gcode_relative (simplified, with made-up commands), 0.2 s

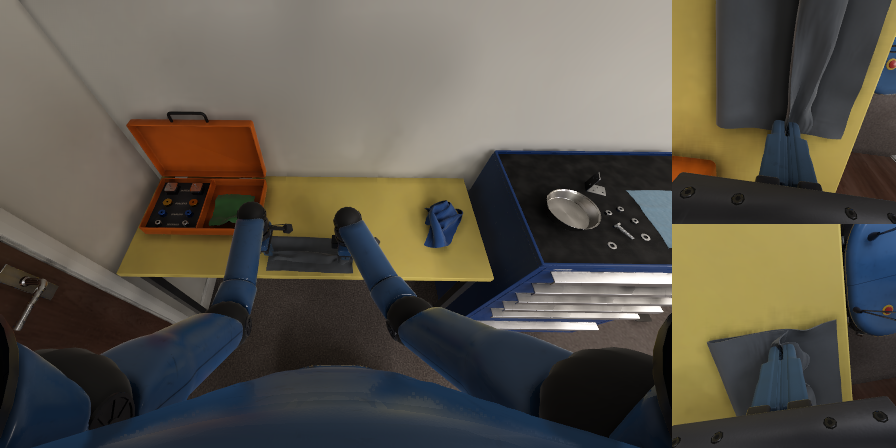R 524 -33 20, 0 0 -100, -100 5 0, 2. L 542 234 21, 0 0 -100, -100 5 0, 3. Base. Head 0 57. Camera 99 0 887, 54 0 -84, 0 -100 0

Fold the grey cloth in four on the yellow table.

T1 G91 G1 X0.0 Y0.0 Z0.0 A0.0 B0.0 C0.0 S0.0
T2 G91 G1 X0.4 Y0.5 Z-0.2 A0.0 B0.0 C0.0 S5.5
